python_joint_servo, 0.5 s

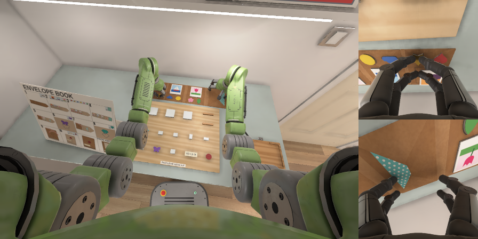R joints 6 19 19 73 152 103 79, 678 -244 33, 45 2 -89, 40 89 22, 86, tips 18 -51 146, 18 51 146, -18 51 146, -18 -51 147. L joints -7 26 23 58 144 112 48, 671 123 26, 26 -5 -97, 22 98 1, 5, tips 18 8 146, 18 -13 147, -18 -5 146, -18 7 146. Torso joints 682. Base. Head 0 60. Camera 100 0 691, 50 0 -87, 0 -100 0
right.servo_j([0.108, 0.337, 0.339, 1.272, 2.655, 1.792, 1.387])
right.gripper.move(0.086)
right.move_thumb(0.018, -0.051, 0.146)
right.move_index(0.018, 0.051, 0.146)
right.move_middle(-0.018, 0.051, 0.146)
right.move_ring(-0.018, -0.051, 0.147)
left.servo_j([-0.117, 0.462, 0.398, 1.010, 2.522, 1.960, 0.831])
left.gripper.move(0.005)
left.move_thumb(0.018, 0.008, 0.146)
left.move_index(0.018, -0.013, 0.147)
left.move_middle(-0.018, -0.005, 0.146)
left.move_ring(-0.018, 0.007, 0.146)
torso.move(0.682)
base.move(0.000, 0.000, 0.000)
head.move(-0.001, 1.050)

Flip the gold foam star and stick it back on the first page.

right.servo_j([0.111, 0.340, 0.330, 1.264, 2.668, 1.777, 1.391])
right.gripper.move(0.087)
right.move_thumb(0.019, -0.052, 0.147)
right.move_index(0.018, 0.052, 0.146)
left.servo_j([-0.118, 0.472, 0.372, 0.995, 2.543, 1.919, 0.850])
left.gripper.move(0.000)
left.move_thumb(0.018, 0.001, 0.143)
left.move_index(0.018, -0.002, 0.142)
left.move_middle(-0.018, 0.004, 0.142)
left.move_ring(-0.018, -0.002, 0.142)
head.move(-0.001, 1.048)
